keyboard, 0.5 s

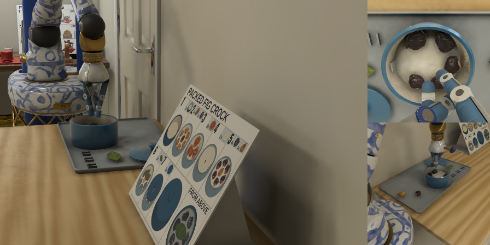R -264 434 1789, 0 100 0, 23 0 97, 26, tips 0 33 130, 13 13 155, -10 5 154. Base. Camera 1341, 0 25 97, 100 -1 0

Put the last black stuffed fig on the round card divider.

> z34 thumb 0 -63 25 index 38 19 -1 middle -34 20 0
